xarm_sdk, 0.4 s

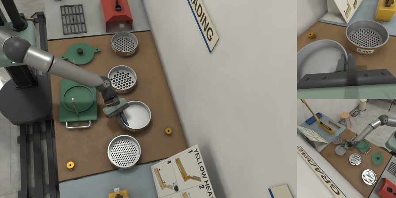R 595 608 45, 73 34 -59, 42 -91 1, 7. Base. Camera 1002 479 1149, -42 22 -88, 23 96 13
arm.set_servo_cartesian([595.4, 608.2, 45.2, 179.3, -53.8, 25.6])
arm.set_gripper_position(58)
base.move(0.0, 0.0, 0.0)

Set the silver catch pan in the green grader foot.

arm.set_servo_cartesian([594.9, 607.5, 94.9, 180.0, -53.8, 25.1])
arm.set_gripper_position(0)
